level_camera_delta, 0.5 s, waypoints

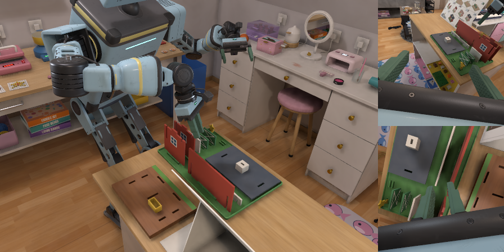R 52 600 829, 33 94 -13, -39 0 -92, 23. L 237 529 1291, 9 31 -94, -99 9 -7, 110. Base. Camera 1551, 2 57 82, 100 -4 0

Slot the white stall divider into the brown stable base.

R501505598505543506500 L500500500
